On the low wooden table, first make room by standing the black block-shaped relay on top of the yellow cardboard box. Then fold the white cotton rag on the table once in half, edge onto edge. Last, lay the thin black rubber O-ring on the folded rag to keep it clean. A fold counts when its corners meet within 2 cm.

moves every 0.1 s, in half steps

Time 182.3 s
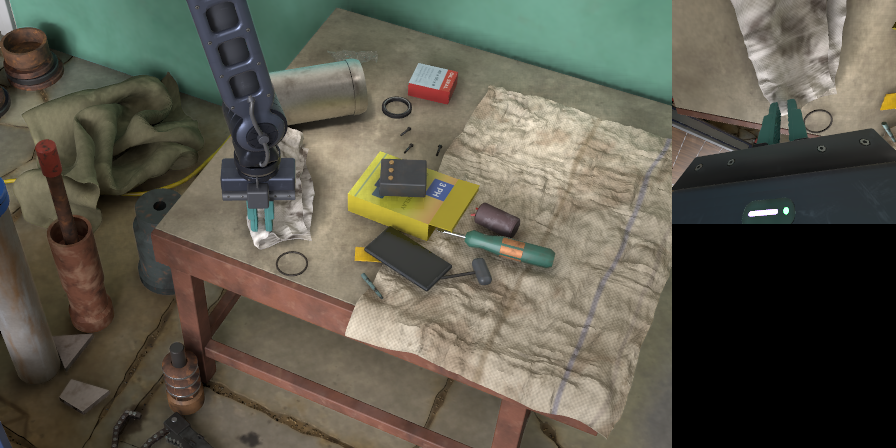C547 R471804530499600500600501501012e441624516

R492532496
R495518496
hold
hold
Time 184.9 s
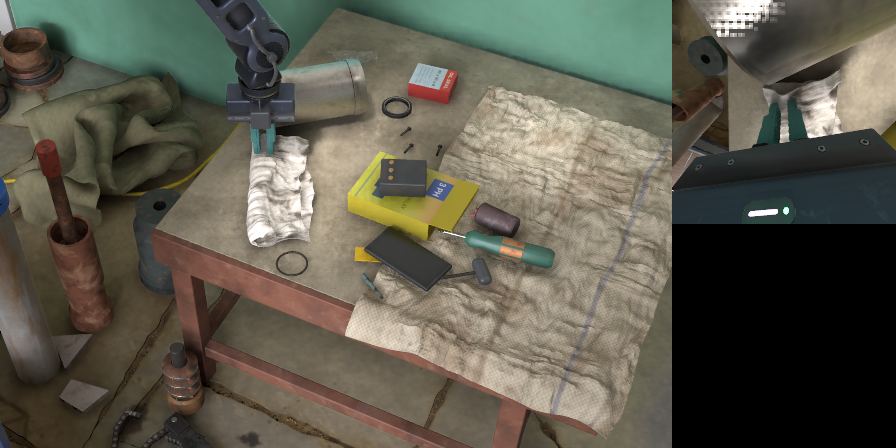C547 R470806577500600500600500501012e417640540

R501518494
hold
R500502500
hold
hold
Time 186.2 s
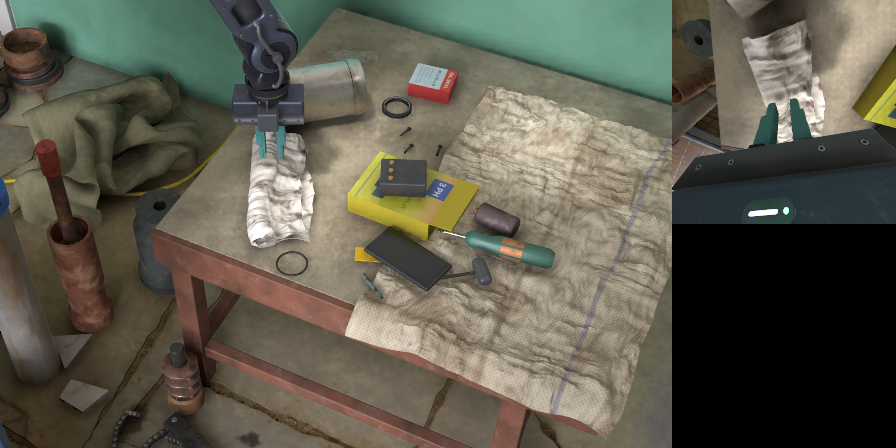C547 R475793559500600500600500499018e425623532

R541498371
R540500372498502501503
R540500372500502500500
R539502378500504500500
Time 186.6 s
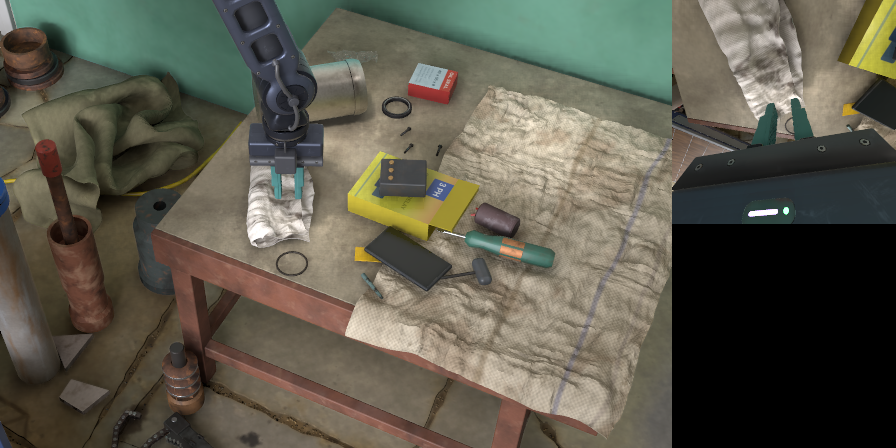C547 R483793535500600500600500498021e438618518

R535512390
R529524406500502500500
R518542436500502500500
R510552466
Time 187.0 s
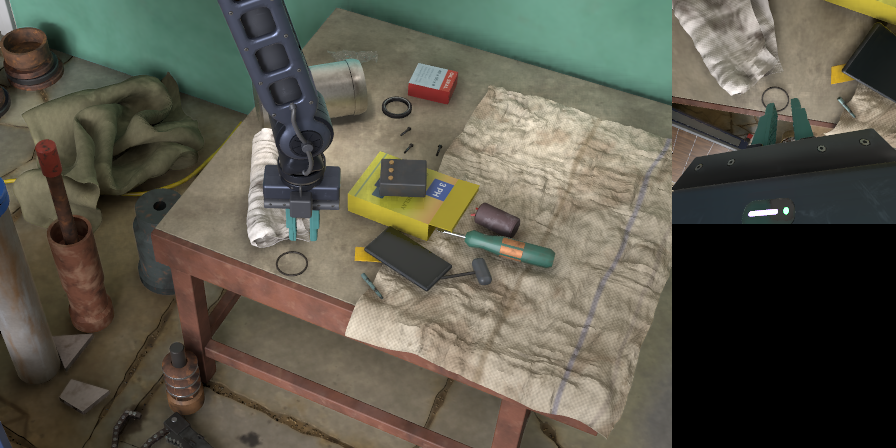C547 R488797517500600500600500496021e449620505

R505552489e510548500
R501540494
R500522500
R500510500
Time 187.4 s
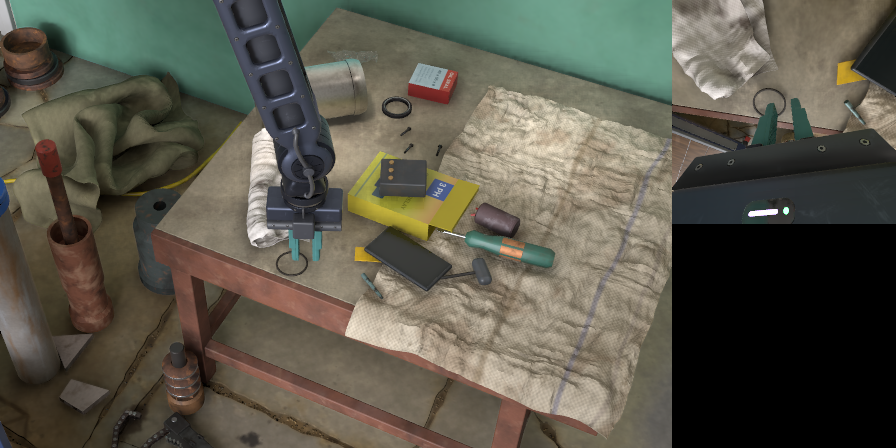C547 R489805516500600500600500495021e451627505

hold
hold
hold
R500510500500500500497
R500520500500500500495
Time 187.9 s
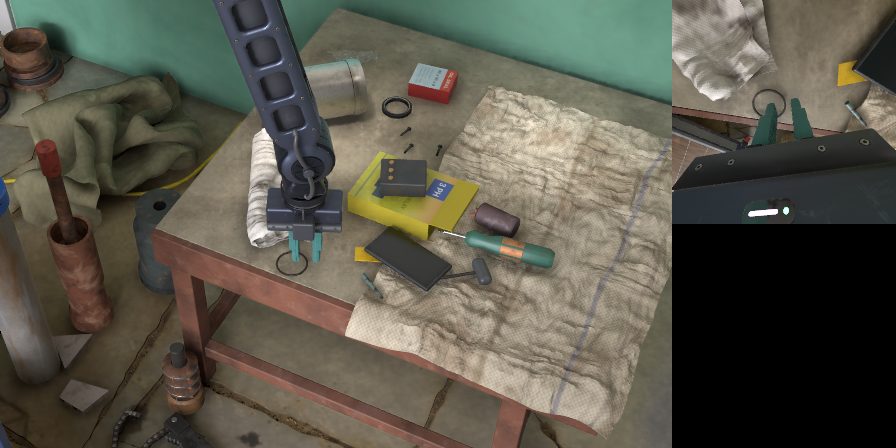C547 R489805516500600500600500495021e451628505

R500526497
R502520499
R502512499
hold
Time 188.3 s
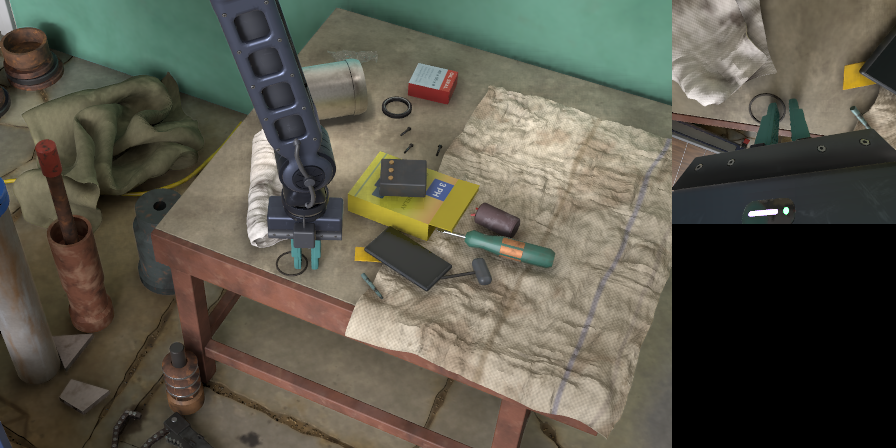C547 R489809516500600500600500495015e451631505

R500502500500500500493
hold
hold
R500502500500500500493
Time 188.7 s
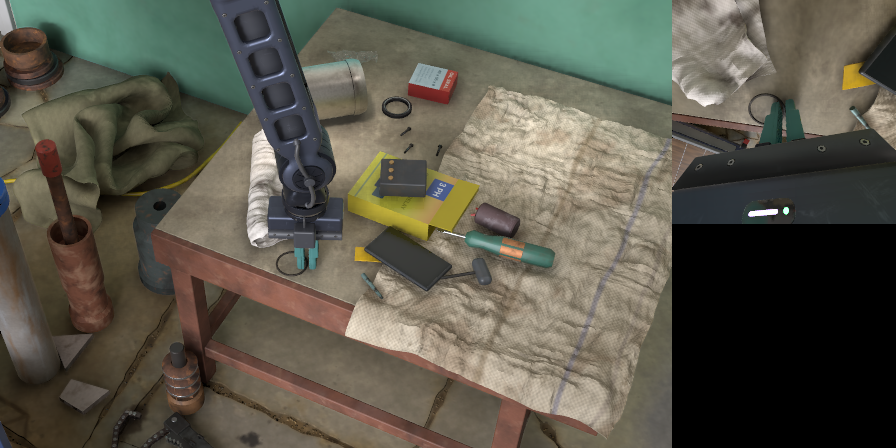C547 R489809516500600500600500495007e451631505

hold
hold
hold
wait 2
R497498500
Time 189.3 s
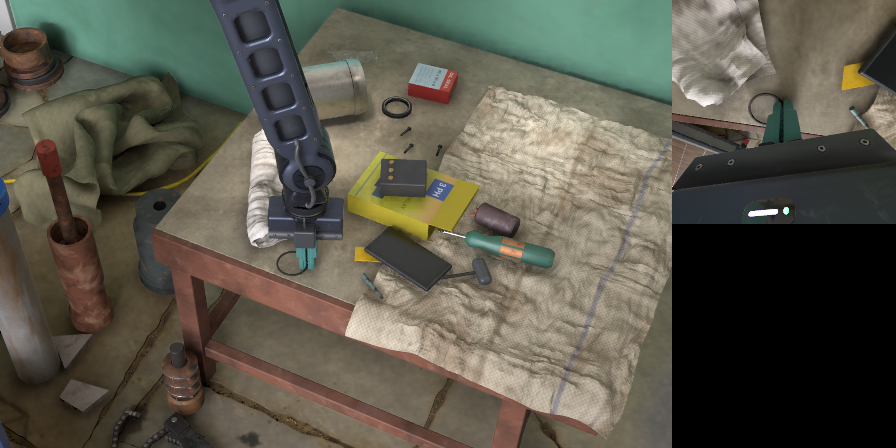C547 R489809516500600500600500495002e451631505

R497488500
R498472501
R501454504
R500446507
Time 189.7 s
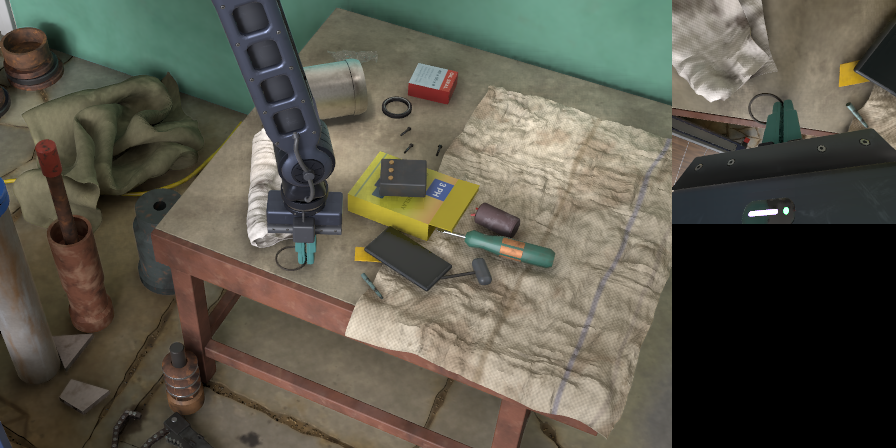C547 R489805516500600500600500496003e451627505

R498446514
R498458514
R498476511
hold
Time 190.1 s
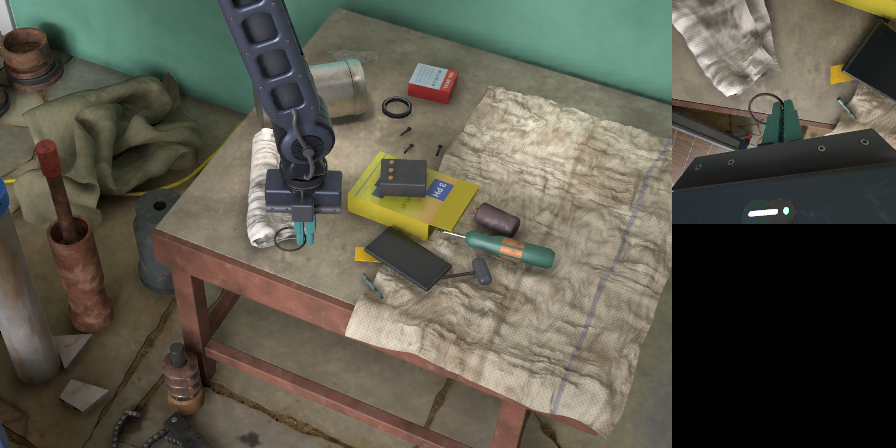C547 R489797518500600500600500495003e448620506

hold
hold
R497500524
R493500549
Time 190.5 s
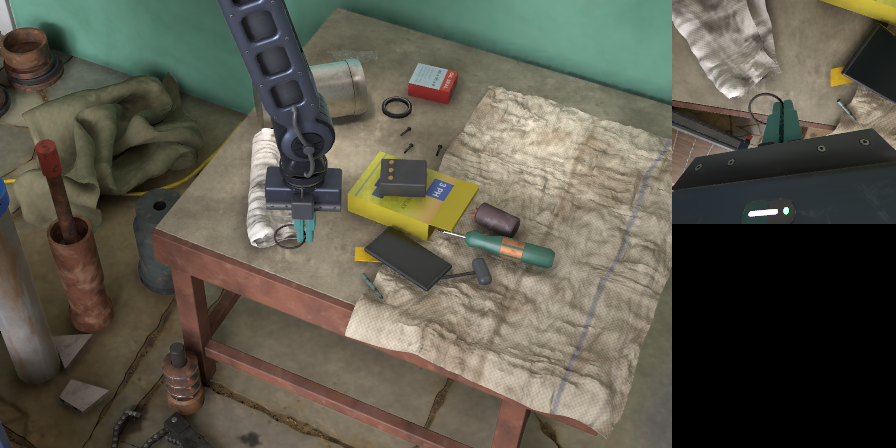C547 R488797521500600500600500495002e448620507

R488500580
R486500595
R485500608e441524573
R485502611
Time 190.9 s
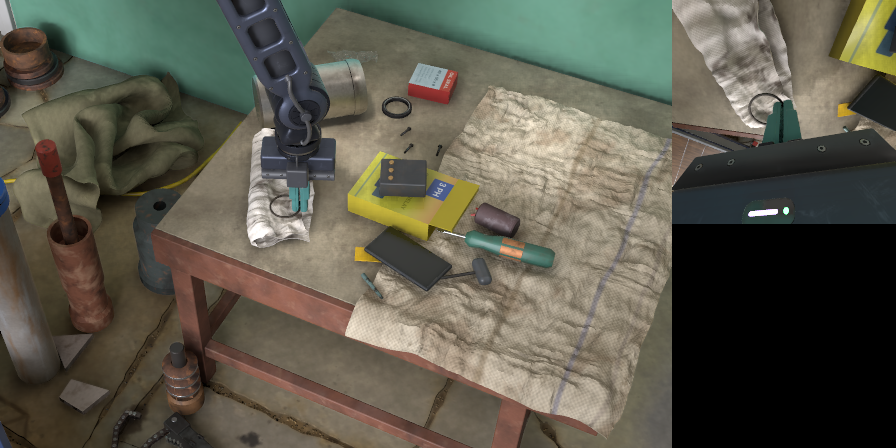C547 R486797538500600500600500495002e440623518

R483506605
R487514590
R490528563
R494540541
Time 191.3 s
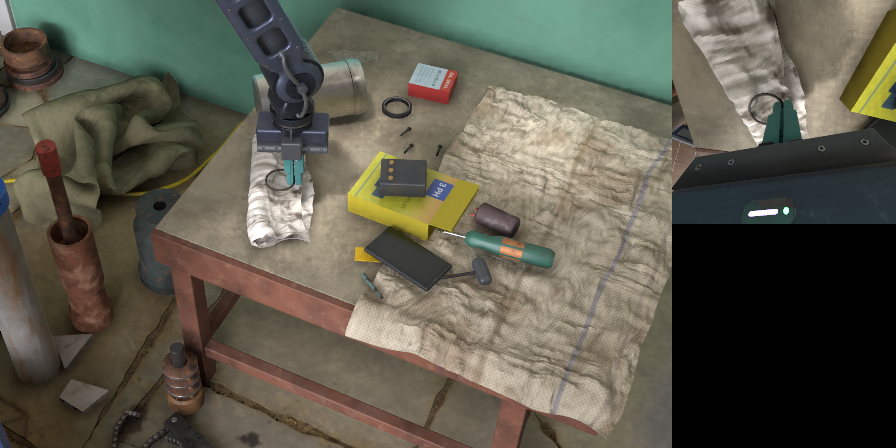C547 R484800553500600500600500495002e431630528

R497542517
R499534508500500500513
R500520500
hold
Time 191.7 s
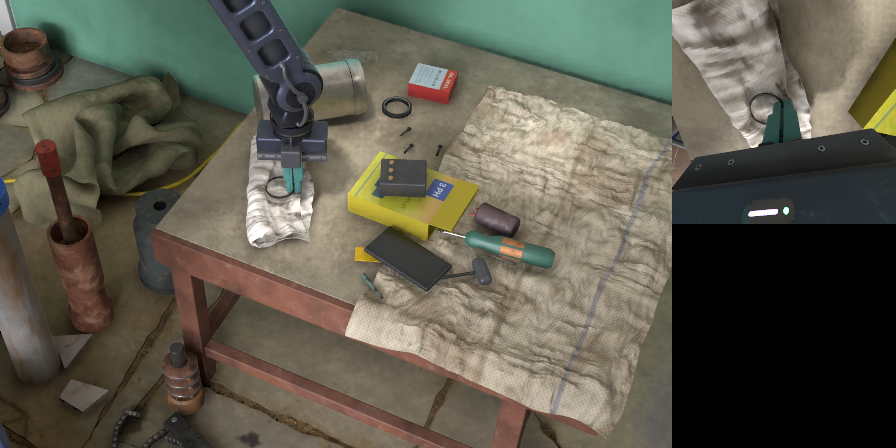C547 R483806555499600499600501495002e431637529

hold
hold
hold
hold
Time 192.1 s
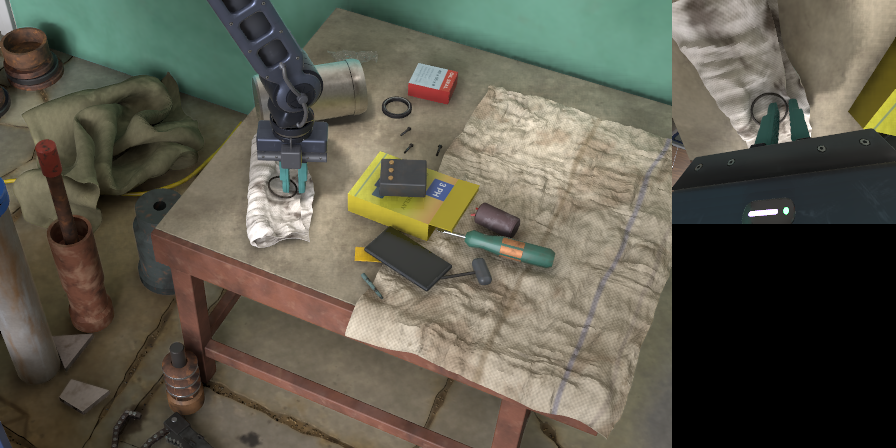C547 R483806555500600500600500495015e431637529

hold
hold
hold
R500478500
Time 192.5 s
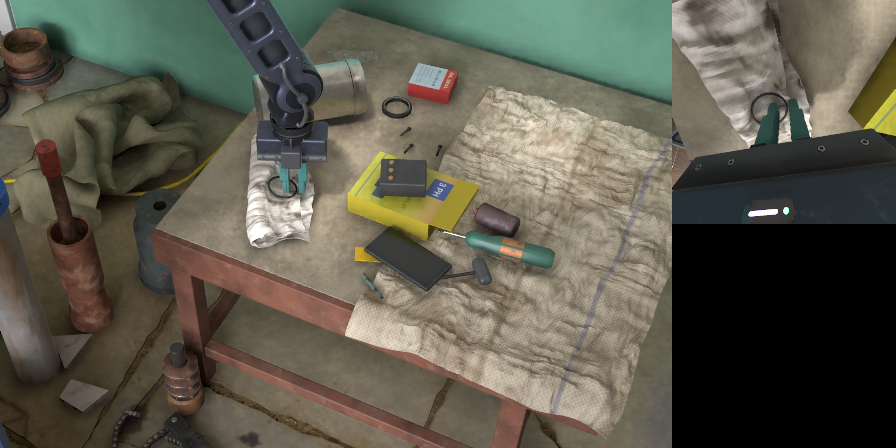C547 R483806555500600500600500495015e431637529

R500454500500500500512
R500426493
R495416482500500500540e491416491
R491410467500500500540e494406485
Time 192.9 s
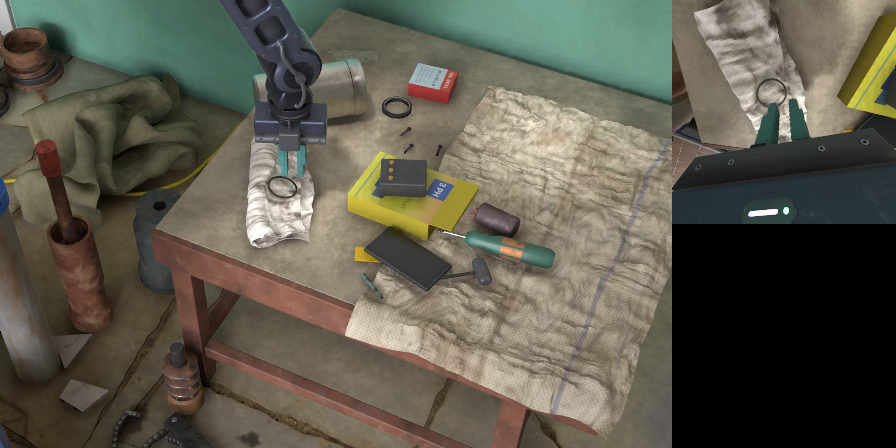C547 R483793553500600500600500495023e430626528

R488414455500500500540e497406478
R488424448500500500540e502414472
R486436449500500500540
R487448458498500501540
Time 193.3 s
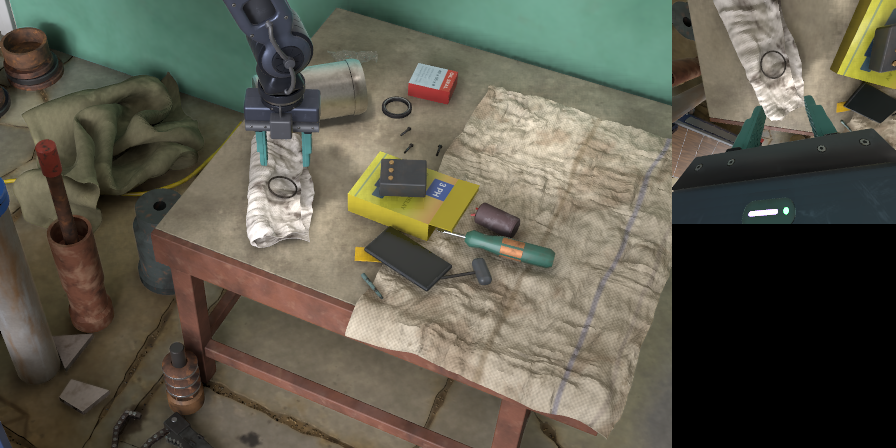C547 R481780544500600500600500495065e430609523

R490458465498500501540
R493474480498500501524
R498490490
R499498498
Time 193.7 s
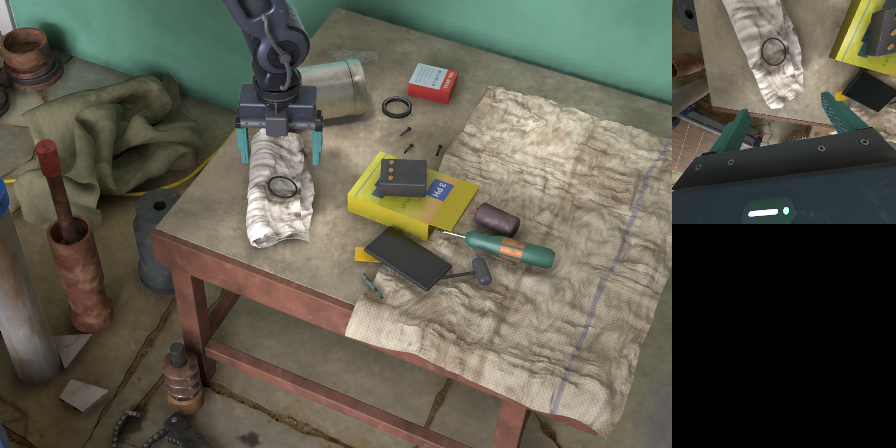C547 R480775540500600499600500495100e430603520

hold
hold
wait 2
R493514517500500500480
R485528535500500500460
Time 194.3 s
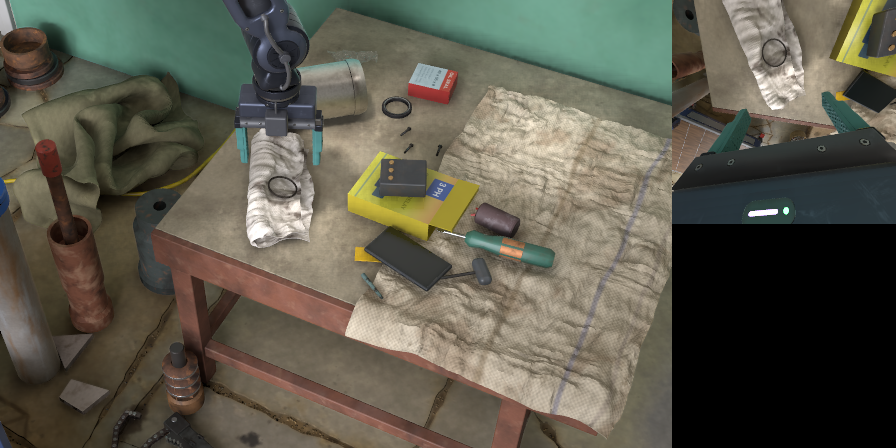C547 R479777542500600499600500495100e430604521

R475544554500500500460
R471550560500500500460
R469558561502500499460
R475562552502500499460
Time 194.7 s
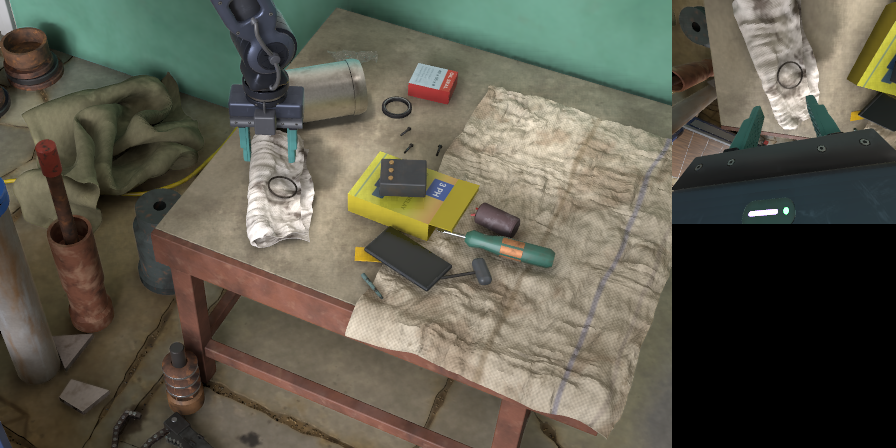C547 R474786552500600500600500495054e426613528

R484560536
R492554520500500500475e495554518
R496544505e501544509
R500534503e503532505
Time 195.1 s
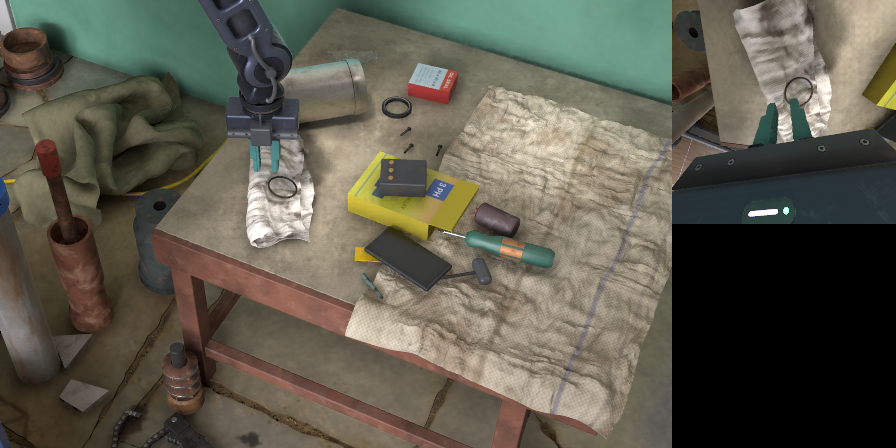C547 R472796556500600499600500495018e425623532

R499520498e504518499
Re503508500
R500500500
hold
hold
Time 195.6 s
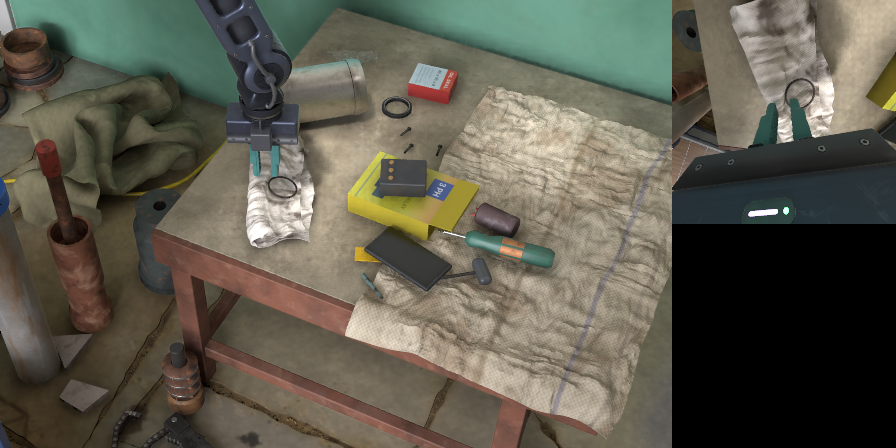C547 R472798556500600500600500495018e425625532

R502510496500500500497
R503522493
R503530493
R500530497
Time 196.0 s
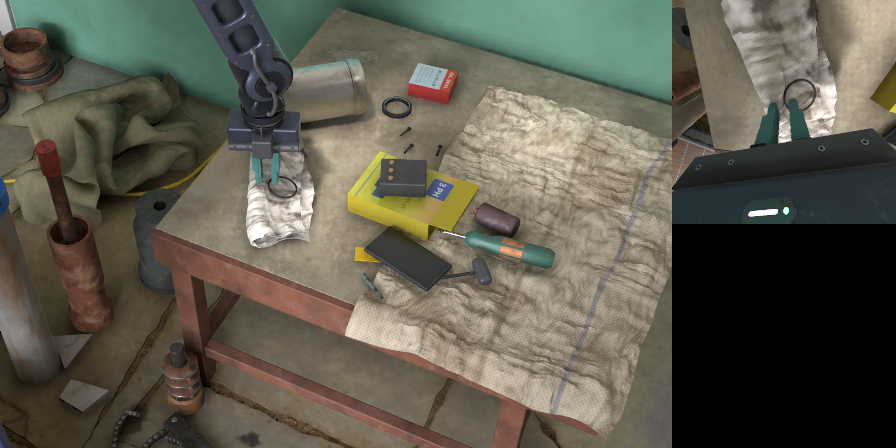C547 R473801555500600500600500495015e426628532

R500526500
R500524500
hold
hold
